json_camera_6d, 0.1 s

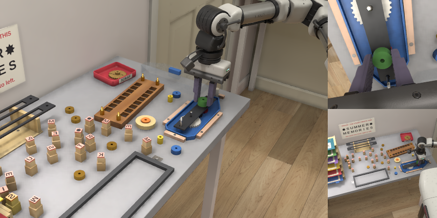R 108 -27 1110, -5 84 53, -86 -31 41, 28. Camera 602, 5 -85 -53
{"arm": {"position": [0.108, -0.027, 1.110], "rotation": [-0.512, 0.437, -0.740, -0.857, -0.312, 0.409], "gripper": 0.028}}

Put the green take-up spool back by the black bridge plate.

{"arm": {"position": [0.108, -0.024, 1.111], "rotation": [-0.512, 0.436, -0.740, -0.857, -0.312, 0.409], "gripper": 0.039}}
